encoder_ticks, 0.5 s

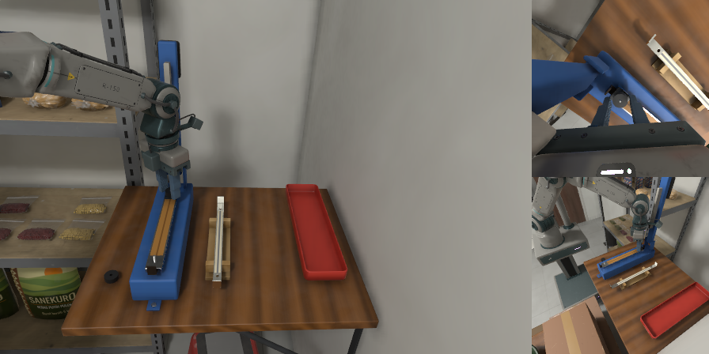R joints -33 41 16 76 -11 61 4, 514 415 88, 3 4 -100, 71 -70 0, 33. Torso joints 469. Base. Camera 636 -307 575, 12 84 -53, 99 -10 7
1676,2516,2227,2918,1919,2744,2094,33,469,0,0,2048

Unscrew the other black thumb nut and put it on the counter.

1778,2560,2391,2886,1824,2795,1464,16,469,0,0,2048
